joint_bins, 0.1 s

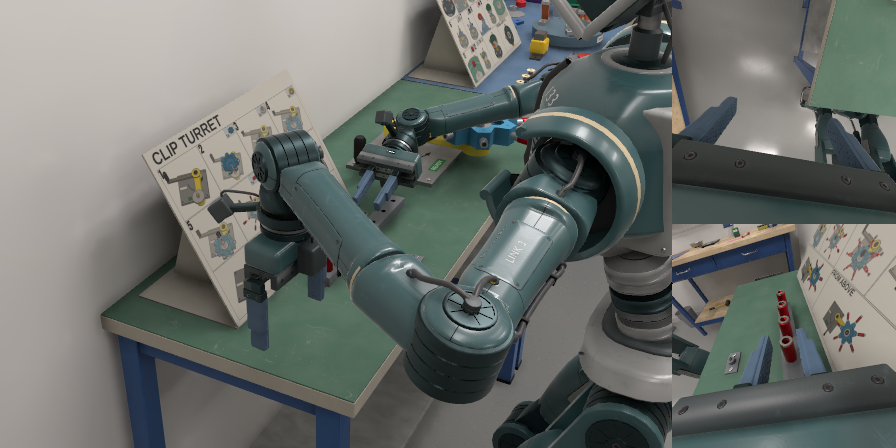R joints 56 45 -76 86 143 -52 89, 463 -60 76, -8 95 -31, 100 8 0, 31. L joints 112 98 -99 125 -85 101 -152, 301 418 181, 1 0 -100, 0 -100 0, 110. Torso joints 413. Base. Camera -195 1113 798, 46 -74 -50, -85 -53 1

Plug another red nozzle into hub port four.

125 124 128 125 127 129 126 71 128 128 128 128 128 128 128 255 128 128 128 128
